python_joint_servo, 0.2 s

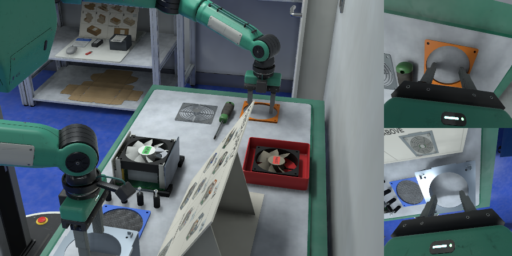R joints 109 77 -123 104 -90 75 25, 510 -502 120, 1 0 -100, 0 -100 0, 58. L joints 80 27 -98 52 91 -74 -64, 764 271 27, 0 0 -100, 100 0 0, 58. Torso joints 681. Base. Camera 859 -1146 795, -19 84 -52, 98 22 0
right.servo_j([1.901, 1.351, -2.141, 1.818, -1.570, 1.301, 0.444])
right.gripper.move(0.058)
left.servo_j([1.401, 0.464, -1.717, 0.911, 1.587, -1.299, -1.117])
left.gripper.move(0.058)
torso.move(0.681)
base.move(0.000, 0.000, 0.000)

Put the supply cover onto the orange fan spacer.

left.servo_j([1.396, 0.459, -1.716, 0.902, 1.585, -1.297, -1.120])
